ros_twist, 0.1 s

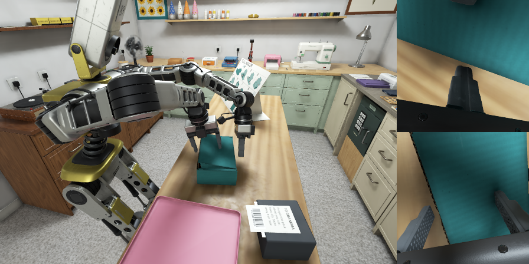R 436 -38 81, 22 9 -97, 98 0 22, 84. L 567 -29 47, 0 -34 -94, 0 94 -34, 0. Base. Camera 465 -660 514, -9 86 -51, 100 9 -2

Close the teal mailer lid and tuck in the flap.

right_twist: {linear: {x: 0.001, y: -0.002, z: -0.045}, angular: {x: 0.00, y: 0.00, z: 0.00}}
right_gripper: {position: 0.084}
left_twist: {linear: {x: 0.000, y: 0.000, z: 0.000}, angular: {x: 0.00, y: 0.00, z: 0.00}}
left_gripper: {position: 0.000}
cmd_vel: {linear: {x: 0.000, y: 0.000}, angular: {z: 0.00}}
